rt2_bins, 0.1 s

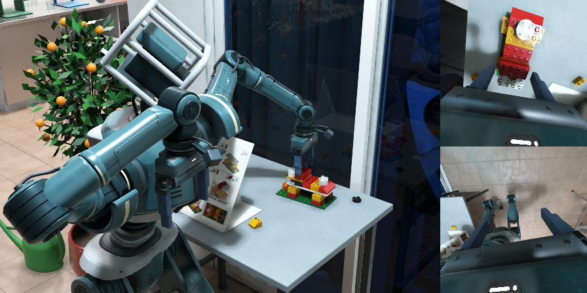R 279 -198 437, 0 0 -100, 1 -100 0, 110. L 125 676 116, 2 1 -100, -4 -100 -1, 75. Base. Camera 869 -948 988, -51 76 -41, 84 55 -3

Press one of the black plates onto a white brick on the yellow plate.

0 128 128 128 128 128 128 0 144 134 133 128 128 141 80 128 128 128
